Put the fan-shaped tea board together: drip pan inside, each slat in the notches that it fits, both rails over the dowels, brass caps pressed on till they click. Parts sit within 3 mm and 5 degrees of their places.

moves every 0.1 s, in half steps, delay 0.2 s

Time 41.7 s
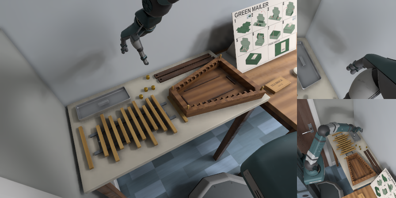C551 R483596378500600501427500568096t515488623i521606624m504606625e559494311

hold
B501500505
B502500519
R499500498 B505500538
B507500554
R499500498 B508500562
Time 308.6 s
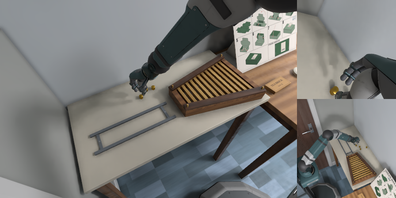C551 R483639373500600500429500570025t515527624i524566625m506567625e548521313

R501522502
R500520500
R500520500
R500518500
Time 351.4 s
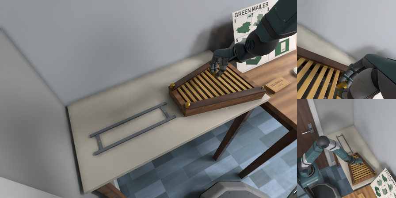C551 R566625378494600499482500598009t515534624i524558625m506558625e588494312

R607502471499520496500
R599500474499520496500
R589500476499518496500
R577502480499514496500
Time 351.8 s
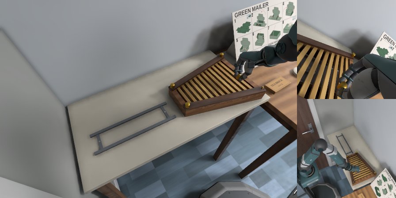C551 R588625372495600500497500600009t515534624i524558625m506558625e598491309

R564504484499510496500
R552508487499508496500
R537510491499504496500
R523508494
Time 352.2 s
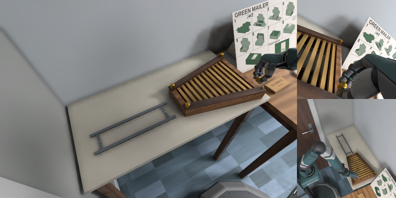C551 R603625367498600500508500600009t515534624i524558625m506558625e605490308

R510502497500500497500
hold
hold
hold
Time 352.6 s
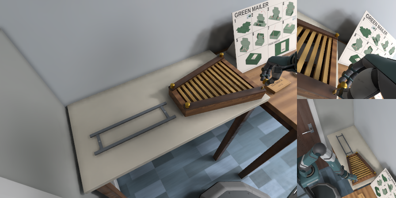C551 R609627366500600500510500600009t515534624i524558625m506558625e607491309

R500512500
R500522497
R500524497
R500518500
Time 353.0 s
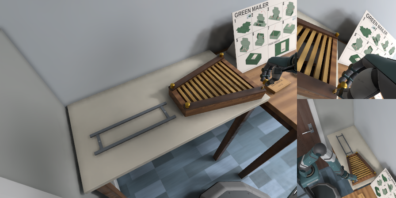C551 R609628366500600500509500600009t515534624i524558625m506558625e607491310

R500514500
R500512500
R500514500t502512496i498492497
R500514500
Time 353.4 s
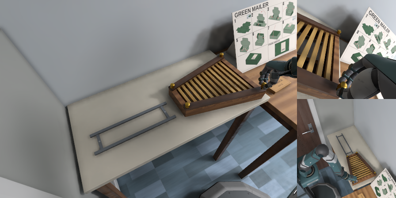C551 R609632366500600500509500600009t515534624i524558625m506558625e608494313

hold
hold
hold
Rt501506499i499496499m500498500
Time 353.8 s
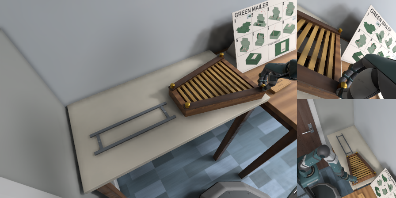C551 R609634366500600500509500600009t516534624i524558625m506557625e608496316

Rt500499500i500499500m500499500
Rt500498500i500502500m500502500
Rt500497500i500503500m500504500
hold
Rm500502500
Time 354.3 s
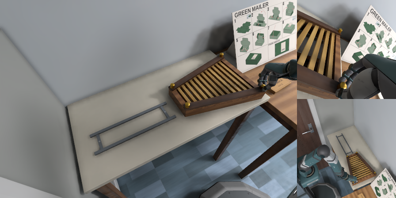C551 R609634366500600500509500600012t516532625i524559625m506558625e608496316

Ri500501500m500502500
Rt499500500i500501500m500502500
R500494500i500502500
R500482500m500501500
R501476502
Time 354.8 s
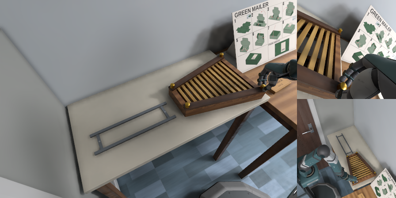C551 R609634366500600500509500600017t516530624i524562625m506562625e608496316

R500476507
R503482515
R505490524
R505502524
